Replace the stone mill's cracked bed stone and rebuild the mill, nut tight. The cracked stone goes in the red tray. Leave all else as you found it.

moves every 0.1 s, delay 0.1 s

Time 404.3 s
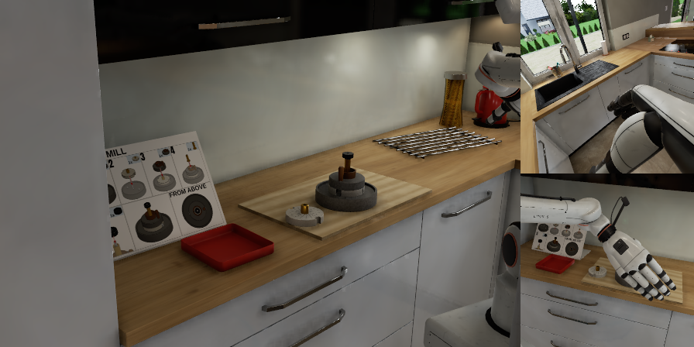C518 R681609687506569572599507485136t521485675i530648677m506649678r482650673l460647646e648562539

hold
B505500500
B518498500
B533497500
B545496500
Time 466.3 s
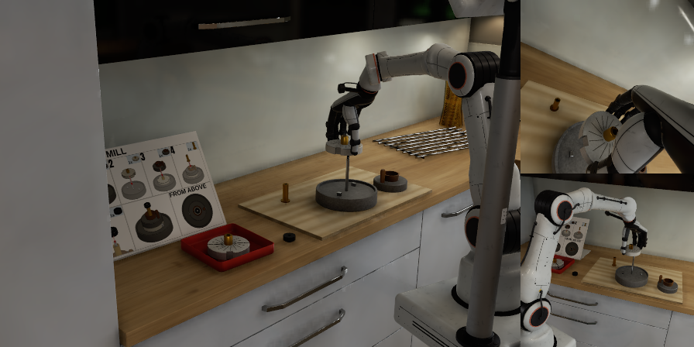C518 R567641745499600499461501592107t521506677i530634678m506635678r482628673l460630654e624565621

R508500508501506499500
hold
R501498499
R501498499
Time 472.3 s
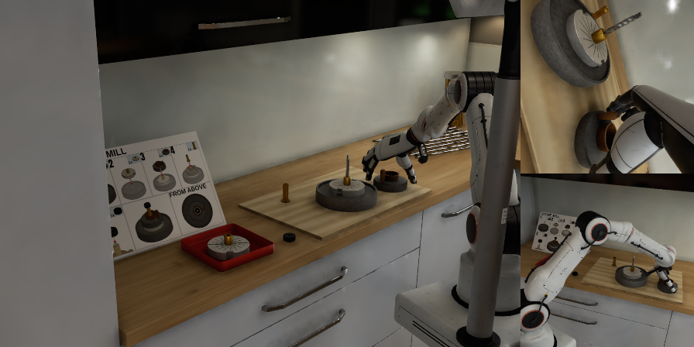C518 R613683782517586548406500533130t521491677i530643678m506642678r482643673l461639650e636582650

R500502499
R500500499
hold
hold
Rt500502500i500498500m500498500r500498500l500496502
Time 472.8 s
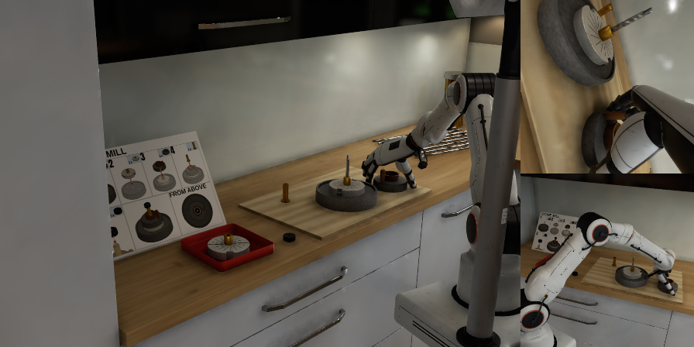C518 R613686782517586549406500533130t521491677i530643678m506642678r482643673l461639650e636582651

Rt500507500i500492500m500492500r500492500l500495502
Rt500511500i500489500m500489500r500489500l500495502
Rt500510500i500489500m500489500r500490500
R501500499500500499500t500502500i500496500m500495500r500496500l500498501
Rt500499500i501500500m500500499r500497500
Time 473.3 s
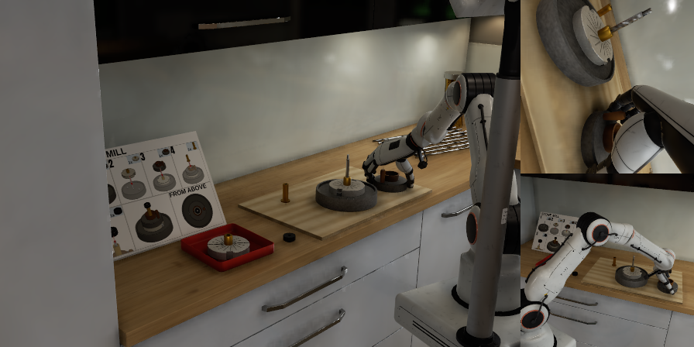C518 R612686782516586549406499533111t521500677i529633678m506633678r482631673l461633652e636582651

Rt500515501i500493501m500496500r500497500l500498501
Rt501532500i500484501m500491500
R500498499t502545497i500476501m500487500r500499500
R500491499t502542497i500476501m500486499
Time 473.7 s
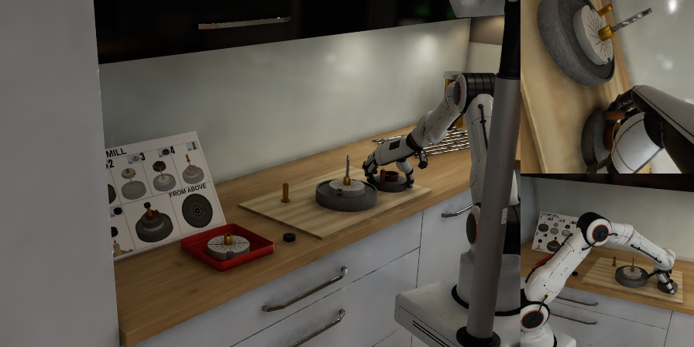C518 R613685782517586549406500533108t521504677i529633678m505633678r482628673l461631653e636582651

R498481498i500475501m501485499r500499500l500498501
R492464493501498500500t500539497
R485452487501496500500t499537497i499476500m500485499
R480449482500495500500t499536498
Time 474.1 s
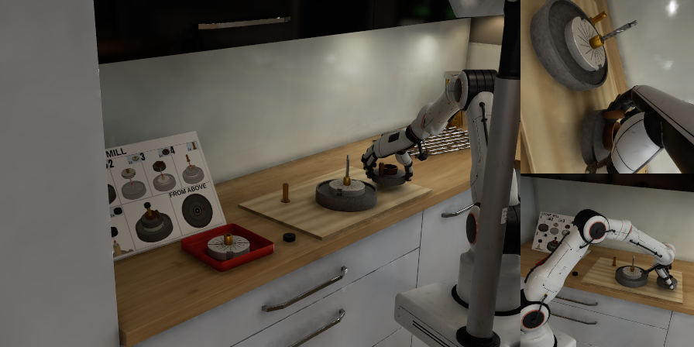C518 R611679781516586549405500532107t523505677i530633678m506634678r482628673l461630654e635580648

R478451480500495500500t499535498i499477501m500486499
R477453479500495500500t499534498i499478501
R475454478500495500500t499532499i499479501
R473456476500494500500t499531499m500487500
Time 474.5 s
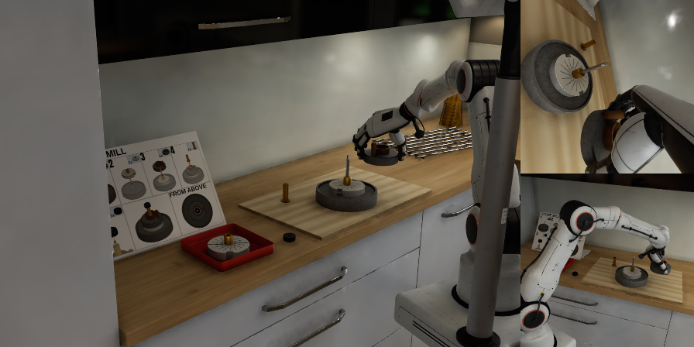C518 R602659773512585551403500524107t523505677i530633678m506633678r482627673l461629654e633572637

R471460474500494500500i499480501
R468468471500494500500
R464477468500494500500
R462488466500494500500
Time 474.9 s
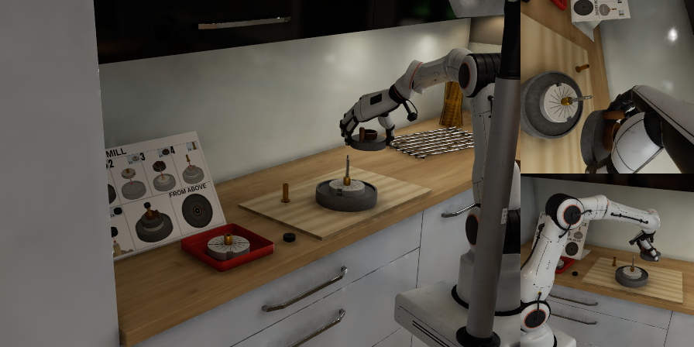C518 R586642760508585553401500514107t523505677i530632678m506633678r482627673l461629654e631567627

R463496468500494500500
R472501475500496501500
R482501483500497501500
R493500491
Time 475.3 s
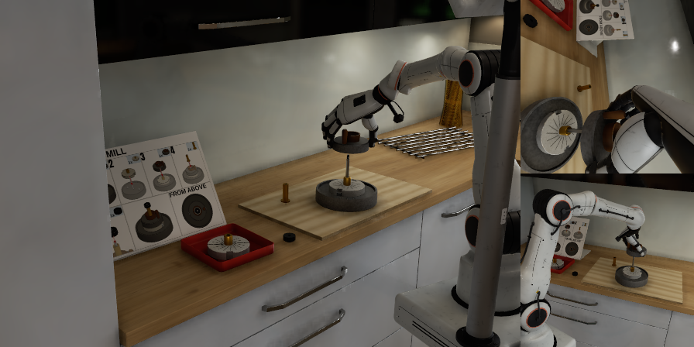C518 R573641749505584553400501508107t523505677i530632678m506633678r482627673l461629654e629564619

R498497497
Rt498531499m500488499
hold
R501498499
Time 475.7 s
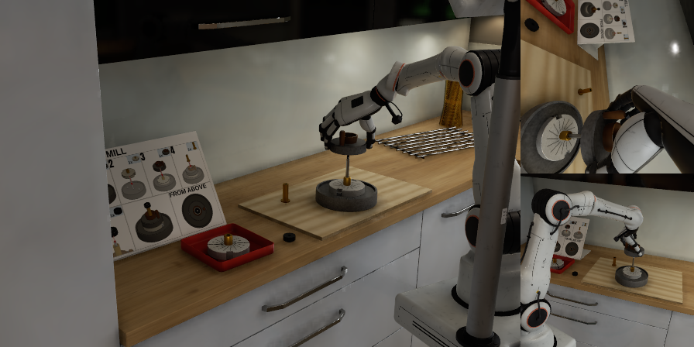C518 R570642748504585553400500506107t523505677i530632678m506633678r482627673l461629654e629564618

R501501499
R501504500
R502507500
R502510499
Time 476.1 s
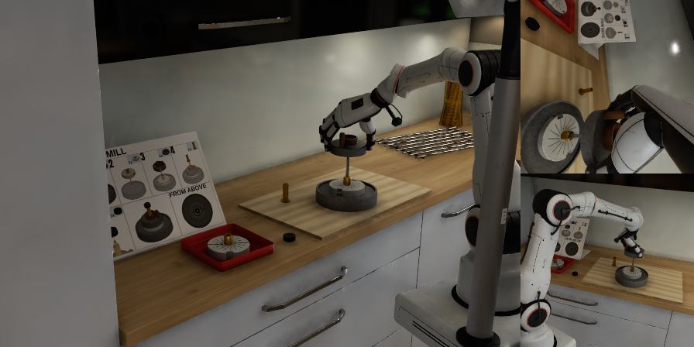C518 R570644748503585553400500506107t522505677i530632678m506633678r482627673l461629654e628564619

R501513498
R500516498
R500526498
R501536498
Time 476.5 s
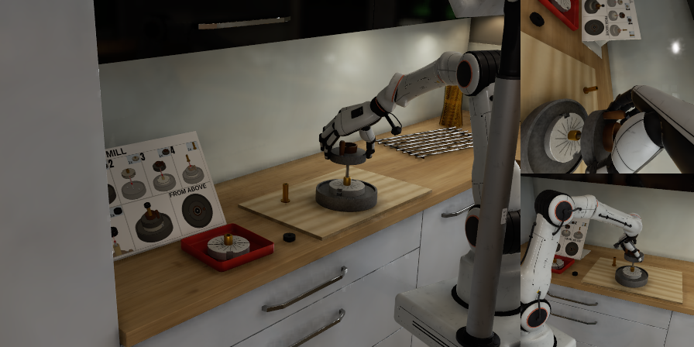C518 R571651748503585553400500506106t522505677i530632678m506633678r482627673l461629654e628564620

R501538499
R501533499
R501523498
R501513498
